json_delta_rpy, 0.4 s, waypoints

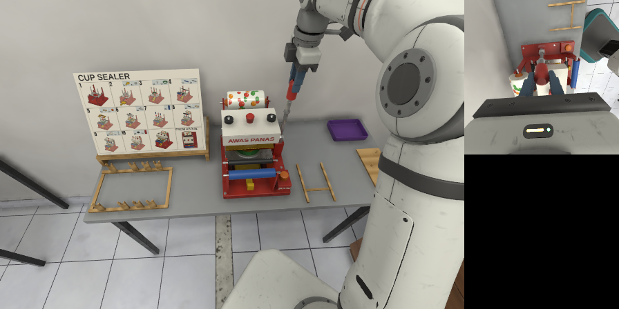R 516 362 363, 1 1 -100, -77 -64 -1, 29. Base. Head 36 53. Camera -17 194 736, 48 35 -80, 59 -81 0

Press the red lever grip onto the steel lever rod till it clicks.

{"arm": {"position": {"x": 0.7, "y": 0.5, "z": -12.3}, "rotation": {"roll": 0.2, "pitch": 0.3, "yaw": 0.0}, "grip": 0.15}, "base": {"forward": -0.2, "left": 0.0, "turn_left": 0.0}}
